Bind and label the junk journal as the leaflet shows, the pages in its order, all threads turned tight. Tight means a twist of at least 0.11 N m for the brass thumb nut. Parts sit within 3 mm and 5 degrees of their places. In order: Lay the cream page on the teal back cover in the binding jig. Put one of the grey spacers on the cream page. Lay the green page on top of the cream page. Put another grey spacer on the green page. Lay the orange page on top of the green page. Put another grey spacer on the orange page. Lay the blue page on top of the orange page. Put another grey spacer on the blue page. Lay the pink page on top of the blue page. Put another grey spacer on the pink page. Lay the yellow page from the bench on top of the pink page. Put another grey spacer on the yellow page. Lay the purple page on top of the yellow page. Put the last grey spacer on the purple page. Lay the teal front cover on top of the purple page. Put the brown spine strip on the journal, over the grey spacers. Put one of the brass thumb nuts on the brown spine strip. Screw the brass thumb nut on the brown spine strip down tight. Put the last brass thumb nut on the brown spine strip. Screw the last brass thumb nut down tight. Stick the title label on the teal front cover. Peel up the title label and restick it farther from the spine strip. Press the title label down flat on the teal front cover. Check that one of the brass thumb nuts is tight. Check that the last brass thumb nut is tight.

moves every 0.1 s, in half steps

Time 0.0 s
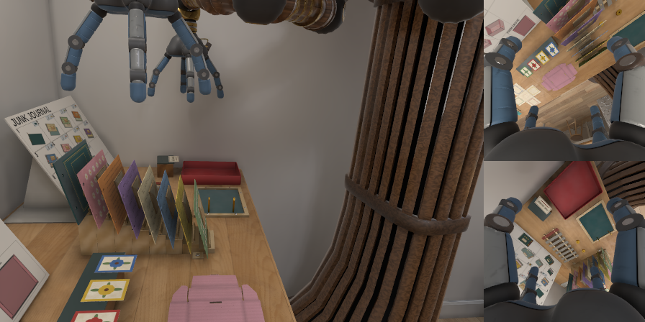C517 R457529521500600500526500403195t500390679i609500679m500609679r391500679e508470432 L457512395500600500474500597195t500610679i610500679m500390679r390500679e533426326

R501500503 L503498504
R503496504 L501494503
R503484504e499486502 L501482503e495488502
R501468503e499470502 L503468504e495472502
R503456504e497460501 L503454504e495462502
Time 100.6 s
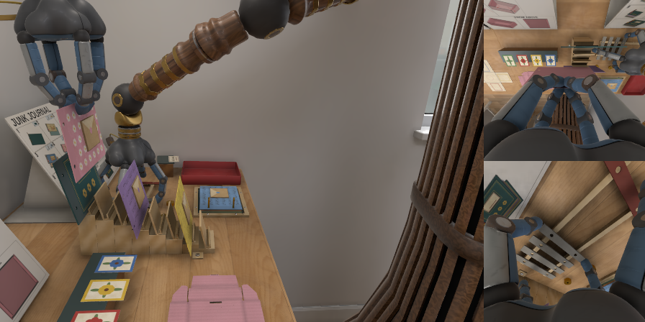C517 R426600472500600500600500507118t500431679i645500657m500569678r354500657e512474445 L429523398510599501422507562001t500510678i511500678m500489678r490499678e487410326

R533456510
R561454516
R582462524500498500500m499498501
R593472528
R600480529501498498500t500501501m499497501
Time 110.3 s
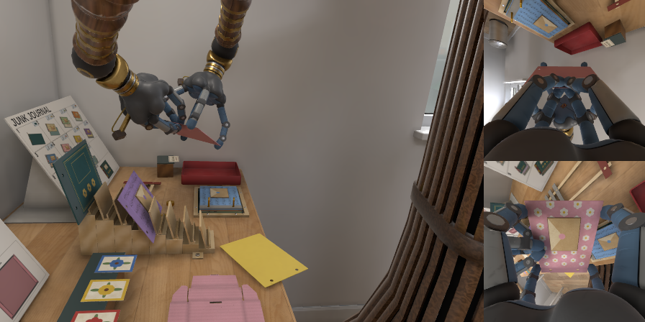C517 R464552485468583455592539508173t500403678i595501679m501596678r403499678e513439432 L457545475545558568418557506001t500510678i511500678m500489678r490500678e479465346

Rt500498502i496499502m499493502r507501502 Lt499480487
Rt500501502i493499502m499490502r510501502 Lt499480487
Lt499480487
R502498501 Lt499480487
Lt499480487
Lt499480487
Lt499480487
Lt499480487
Rm497492501r508503501 Lt499480487
Ri495498500 Lt499480487
Lt499480487
Lt499485490i480498487m503522485r523503484
Ri495498501 Lt500495497i493499496m501508496r508501495
Lt500501500i501500500m500499500r499500500
Lt500501500i501500500m500499500r499500500
Rm496492501 Lt500501499i502500499m501499499r499500499
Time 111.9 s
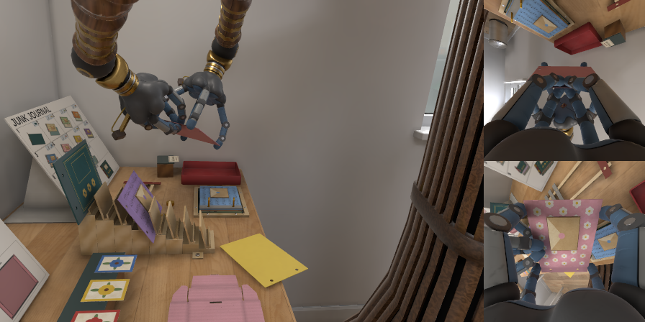C517 R464552485468583455592539508173t500401680i593500679m502594679r406499679e513439432 L457545474545558568418557506005t500512678i512500678m499488679r488499679e479465346

Lt500502499i502499499m501498499r499500499
Rr507504501 Lt500506500i506499500m501495500r494501500
Lt500510501i510499501m500490500r490501500
Lt500508501m500492501r491501501
Lt500504501i504500501r495500501
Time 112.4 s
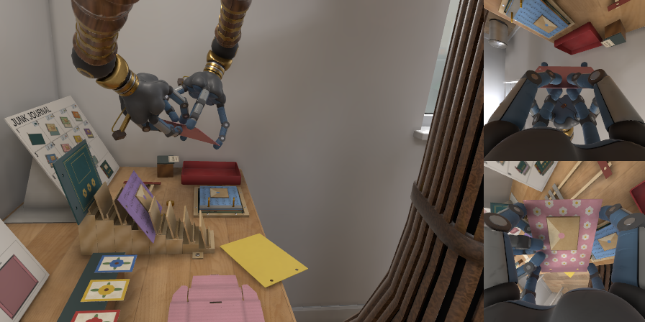C517 R464552485468583455592539508173t500401680i593500680m502593679r406499679e513439432 L457545475545558568418557506023t500522678i521500678m500479678r479500678e479465346

R505500504i495498501 L503498499
R508508515m495493501 L498488490
R513518524501502498500 L494476479499498497500t500501500i501500500m500499500r499500500
R523528522504512493500 L493472465499492488500
R532536516508522488500 L492476454500484478500m500499500
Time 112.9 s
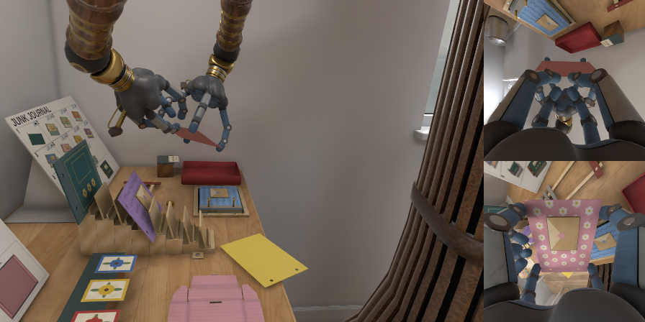C517 R466556489469585457593537505173t500400680i593500680m501593679r405499679e512442433 L455541470545557569420560503027t500523679i523500679m500477679r477500679e480463342

R534536503510526485500 L495484451499480470500
R533532496511528481500 L497492456498480468500
R530530493511530481500 L499496462498480468500
R530532493511530481500e524492469 L499496462497480470500
R531532491511530481500e523492471 L499496462497480470500
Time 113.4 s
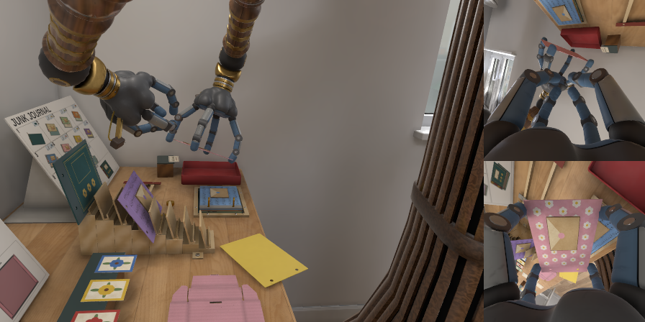C517 R475566488474593473596521482173t500400680i593500680m501593679r405499679e518441425 L454538457546545577442580488028t500524679i523500679m500477679r477500679e486466331

R530530493513528482500e520494477 L499496462500480469500
R531530491513528482500 L501496462500480469500
R528528489511528481500r508505501 L497492461497478470500
R529532490511528481500e519506480 L500494460497478470500
R529532492511530481500e530528470 L500494460500480469500
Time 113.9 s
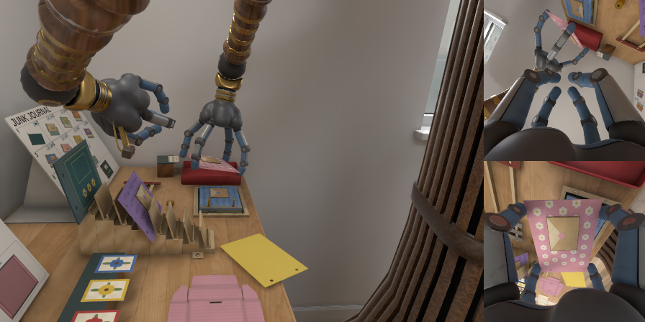C517 R483575486486598489590508457173t500400680i593500680m501593679r405499679e523440419 L452537446540534585472593477028t500524679i523500679m500477679r476500679e492469320

R529534492511528481500e529532472 L499496462500480469500
R526536493511526483500e526540479 L499494462497480470500
R520546496509520486500e522554486 L501494462497480470500
R512552499506514492500e509550500 L501494462499480470500
R506540501503508495500e498534508 L499494462500478469500
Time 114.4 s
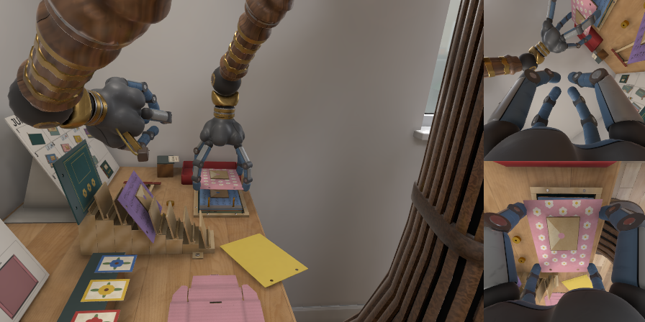C517 R489586484498600499579501439173t500400680i593500680m501594679r405499679e529452414 L451535436532525591502596473028t500524679i523500679m500477679r477500679e500470310

R504524502e496520507 L499496462498478468500
R504510502 L501494461497480470500
L500492460499480470500
L501494462499480470500
R502500501 L501494462497480470500
